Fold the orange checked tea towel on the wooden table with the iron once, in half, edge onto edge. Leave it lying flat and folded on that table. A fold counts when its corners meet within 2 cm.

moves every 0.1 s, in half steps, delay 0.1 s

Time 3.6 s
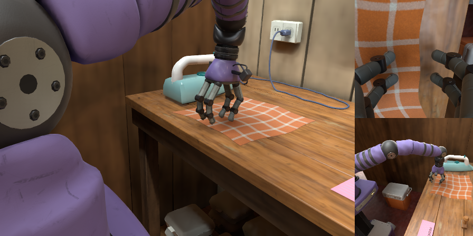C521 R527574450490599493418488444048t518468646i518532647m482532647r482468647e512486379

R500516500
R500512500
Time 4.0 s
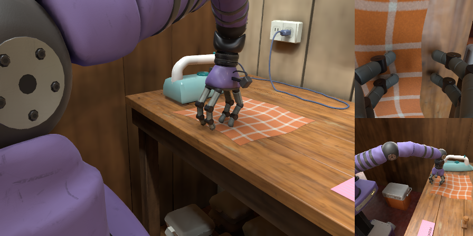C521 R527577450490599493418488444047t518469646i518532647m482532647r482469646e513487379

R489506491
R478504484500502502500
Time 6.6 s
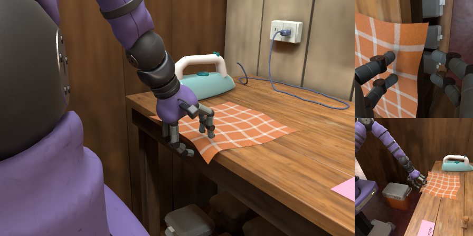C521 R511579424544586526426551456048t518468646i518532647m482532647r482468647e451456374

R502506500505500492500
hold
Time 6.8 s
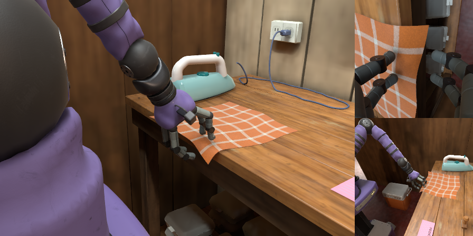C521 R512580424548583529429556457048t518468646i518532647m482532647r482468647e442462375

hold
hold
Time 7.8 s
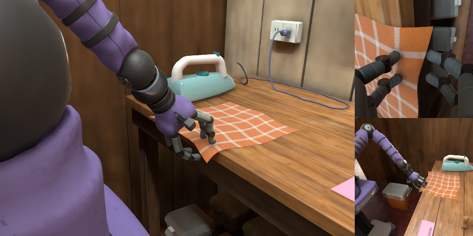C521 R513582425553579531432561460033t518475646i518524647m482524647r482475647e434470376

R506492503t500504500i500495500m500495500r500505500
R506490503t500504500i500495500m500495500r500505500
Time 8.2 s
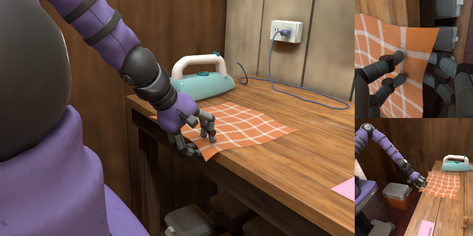C521 R515581426553579531432562461022t518480646i518519647m482519647r482481647e435469376

R504488502t500504500i500495500m500495500r500505500
R504486502t500504500i500495500m500495500r500505500
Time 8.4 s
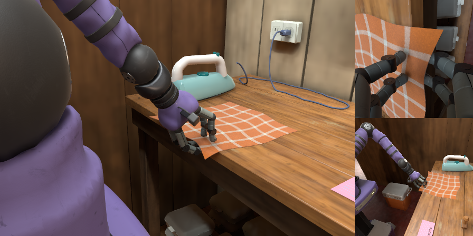C521 R515579426553579531432561460017t518483646i518516647m482516647r482484647e436468376

R502490500t500504500i500495500m500495500r500505500
R500494500t500504500i500494500m500494500r500505500
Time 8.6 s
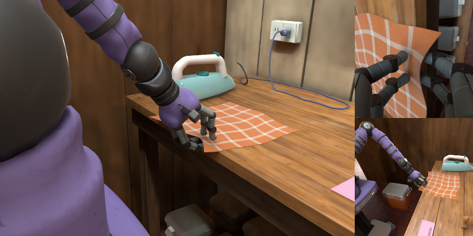C521 R516578426553579531432562460012t518485646i518513647m482513647r482487647e437466375

R498496500t500504500i500494500m500494500r500505500
Rt500504500i500494500m500494500r500505500
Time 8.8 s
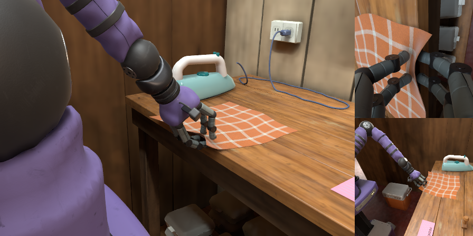C521 R516577426553579531432561460006t518488646i518510647m482510647r482490647e437465375

Rt500504501i500494500m500494500r500506500
Rt500505500i500494499m500493499r500507499
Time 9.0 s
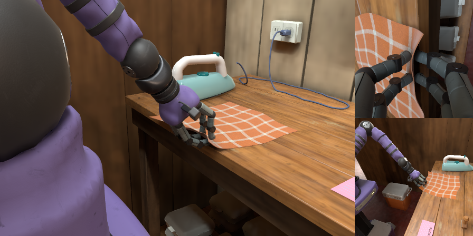C521 R515577426553579531432561460001t518490646i518507647m482508647r482491647e437465375

Rt500506500i500493499m500492499r500508499
Ri500496498m500495498r500504498
Rt500513494i500481491m500481491r500519491
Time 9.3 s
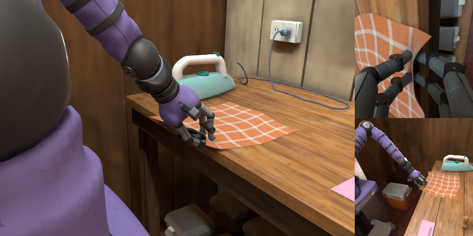C521 R515577426553579531432561460000t518491649i518508649m482507649r482491649e437465375

Rt500523487i500467480m500467480r500533480
Rt500528482i500459471m500460472r500540472
Rt500528483i500459472r500540473
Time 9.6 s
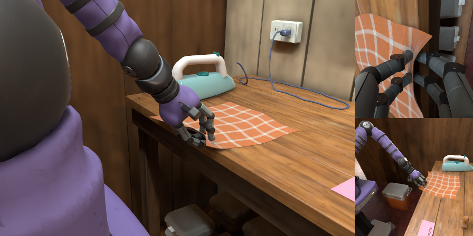C521 R515577426553579531432561460000t518492648i518507649m482505648r482492648e437465375

Rm500462473
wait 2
R504490500493502511500
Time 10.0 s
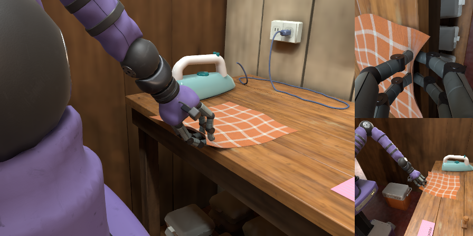C521 R515577426553579531432562460000t518493648i518507648m482505648r482493648e437465375

R506478503486502523500
R515468508485500527500
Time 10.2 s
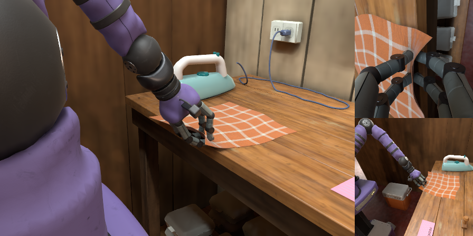C521 R515576426549583528428556459000t518493648i518507648m482505648r482493648e443461375

R513466511485498527500e677438462
R515466514483498528500e659466462
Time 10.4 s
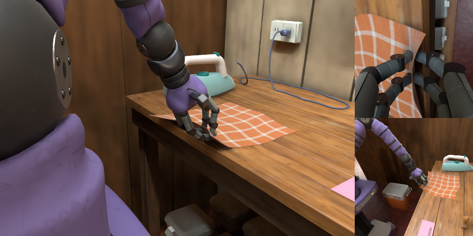C521 R517573427541588523423547456000t519493648i518507648m482504648r482493648e463451372

R519468512483500530500
R521470514483500532500
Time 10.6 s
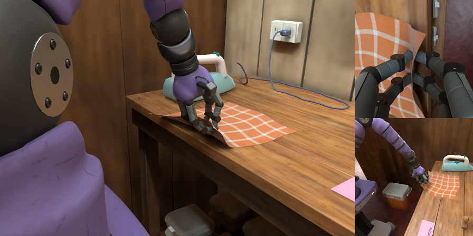C521 R518570428531593517419535453000t519493648i518507648m482504647r482493648e480447368

R522472516483500532500r500539473
R526474519482500534500
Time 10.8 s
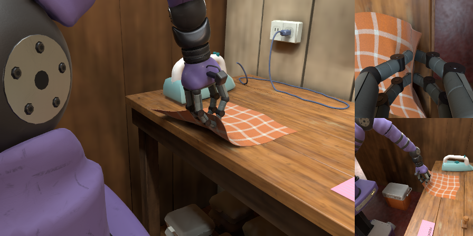C521 R520566430520597511416523451000t519493648i518507648m482504647r482493648e493447365

R528476519482498534500
R534478522481498532500
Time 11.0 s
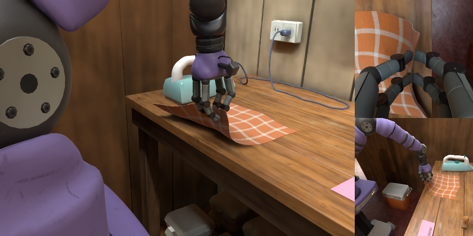C521 R523563432507600504414508450000t519493648i518507648m482504647r482493648e503451363

R536478524481498532500
R538480526483498530500m500464475
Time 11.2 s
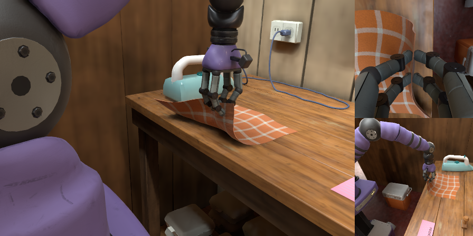C521 R526561434495600497414494449000t519493648i518507648m482503647r482493648e511457364

R542480526483498528500
R542484526486498523500
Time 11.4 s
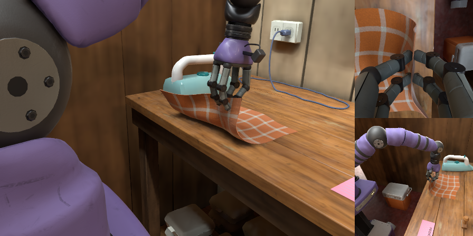C521 R530559437484598490416481449000t519493648i518507648m482503647r482492648e516466367

R539490528490498515500
R534494524498498504500
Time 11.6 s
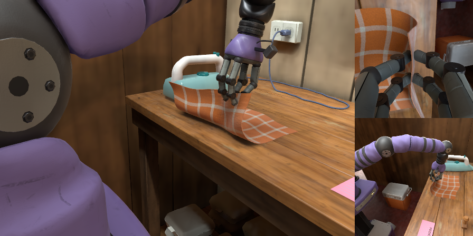C521 R535557440476596486418472450000t519493648i518507648m482503647r482492649e519478372

R530500519505498492500
R528502517507498487500
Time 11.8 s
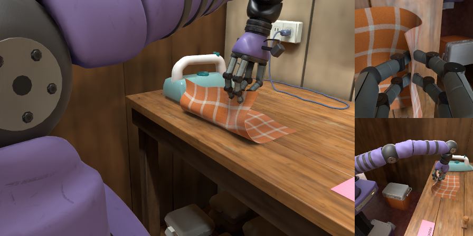C521 R538557442476596485419472449000t519493648i518507648m482503647r482492649e518488376

R526506517508498485500
R526510519507498487500
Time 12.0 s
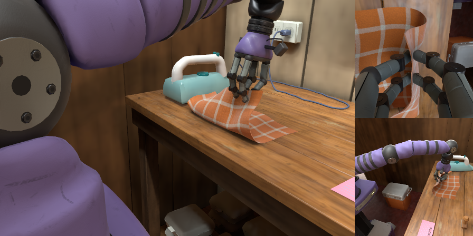C521 R541557444481597488418478448000t519493648i518507648m482503647r482492649e518490376

R526510517507498487500
R524514517509498487500
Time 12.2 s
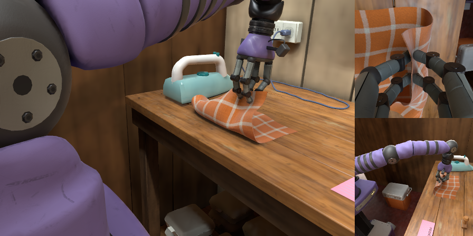C521 R545558446486599491417483447000t519493648i518507648m482503647r482492648e517491377

R525514515509500489500
R527516513507500489500
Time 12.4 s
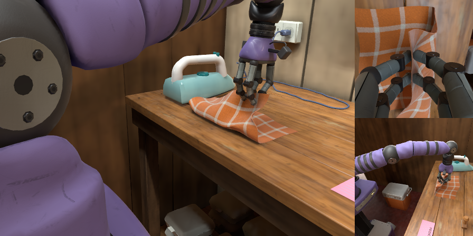C521 R547560448491599494417489445000t519493648i518507648m482503647r482492648e517490377

R529524513507500489500
R527528511507500489500
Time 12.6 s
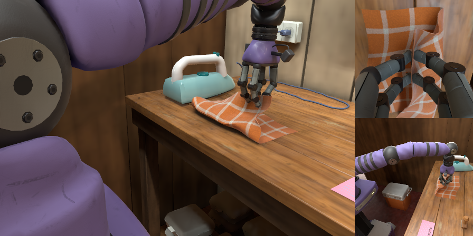C521 R550562449495600496417494445000t519493648i518507648m482503647r482493648e518491377

R529534509507500489500
R529538509507500491500
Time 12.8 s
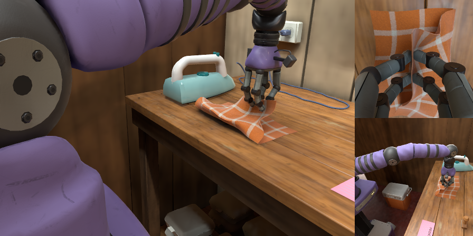C521 R554566450499600499416498445000t519493648i518507648m482503647r482493648e518492377

R529542507507500491500
R526534505505500492500
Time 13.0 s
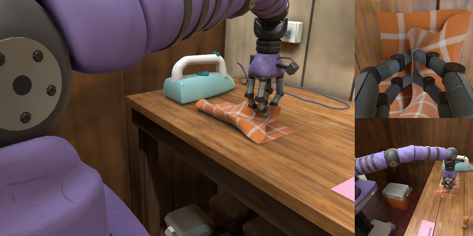C521 R557570452502600502416502445000t519493648i518507648m482503647r482493648e519495377

R514518501
hold
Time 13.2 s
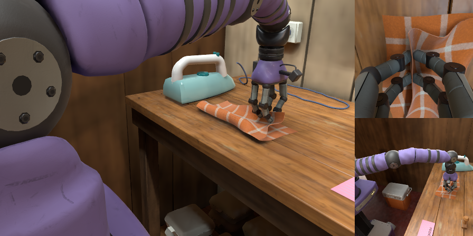C521 R560574452504600503416505445000t519493648i518507648m482503647r482493648e519497377

hold
hold
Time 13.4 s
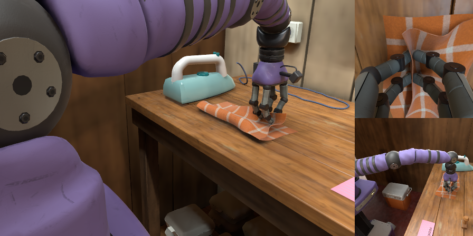C521 R560574452504600503416505445000t519493648i518507648m482503647r482493648e519498377

hold
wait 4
R502498502502500498500
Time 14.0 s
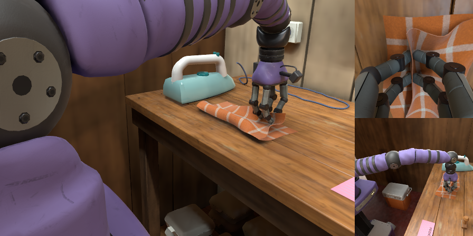C521 R560574452504600503416505445000t519493648i518507648m482503647r482493648e519498377

R506498505502500496500
R508498503502500496500
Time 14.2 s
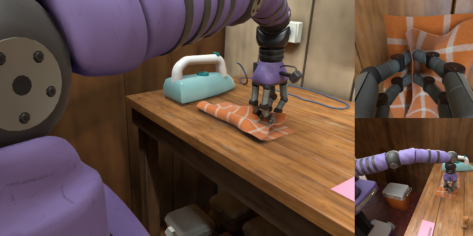C521 R560574452505600504416506445000t519493648i518507648m482503647r482493648e519497377

R506500505502500496500
R506498503
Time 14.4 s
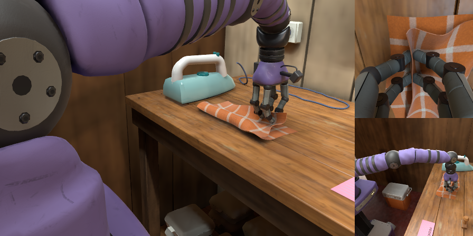C521 R561574453507600505417508445000t519493648i518507648m482504647r482493648e519497377

hold
hold
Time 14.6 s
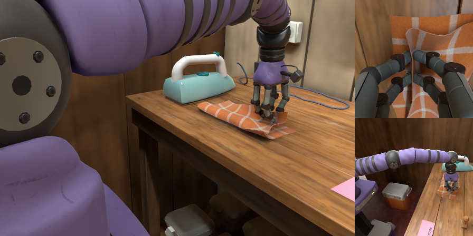C521 R561574453507600505417509445000t519493648i518507648m482504647r482493648e519497377

hold
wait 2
R500496500
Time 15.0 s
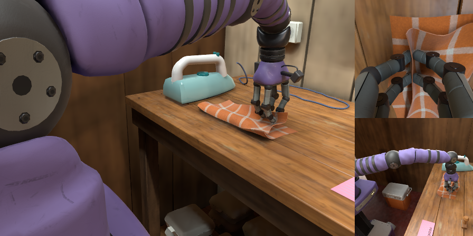C521 R561574453507600505417509445000t519493648i518507648m482504647r482493648e519497377

R502494500500500498500t500521487i500467479m500470480r500532479
R508490505502500496500t500504495i500489492m500493493r500511492
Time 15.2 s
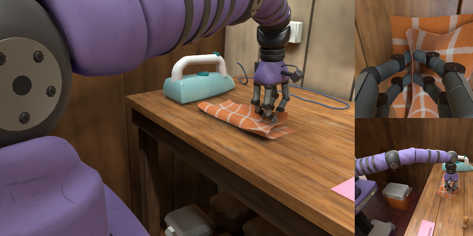C521 R561573453507600505417509446000t519493648i518507648m482504647r482493648e519497377

R511488507505500494500t500487499i500512498m500515499r500488498
R513482507505500494500t500484500i500518499m500521500r500482499
